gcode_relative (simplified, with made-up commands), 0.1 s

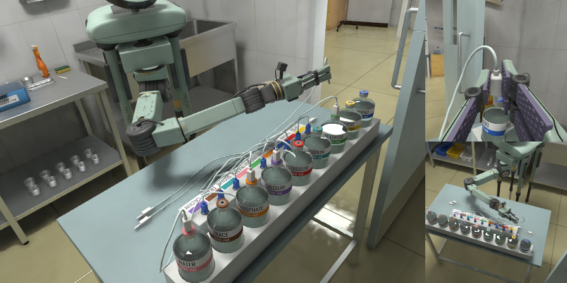R 647 500 279, 11 97 20, 99 -13 6, 14. Base. Camera 1464 -99 666, -82 21 -53, 31 94 -12

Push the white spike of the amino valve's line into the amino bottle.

G91 G1 X5.3 Y21.0 Z-2.3 A0.1 B1.8 C-4.1 S0.0
